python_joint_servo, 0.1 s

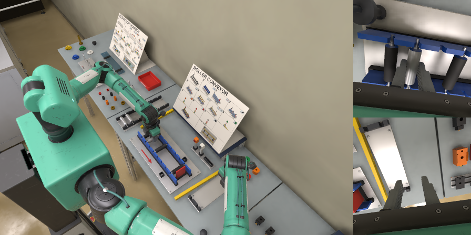R joints 82 68 -92 111 84 -83 -132, 517 -379 178, -1 -1 -100, -8 -100 1, 36. L joints 67 38 -97 117 64 -80 81, 443 123 57, 0 0 -100, -2 -100 0, 21. Torso joints 768. Base. Camera 79 -618 1217, 37 52 -77, 80 -60 -1
right.servo_j([1.431, 1.188, -1.610, 1.938, 1.461, -1.446, -2.300])
right.gripper.move(0.036)
left.servo_j([1.176, 0.663, -1.687, 2.039, 1.125, -1.402, 1.417])
left.gripper.move(0.021)
torso.move(0.768)
base.move(0.000, 0.000, 0.000)

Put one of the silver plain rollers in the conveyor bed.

left.servo_j([1.176, 0.665, -1.687, 2.038, 1.124, -1.401, 1.415])
left.gripper.move(0.031)
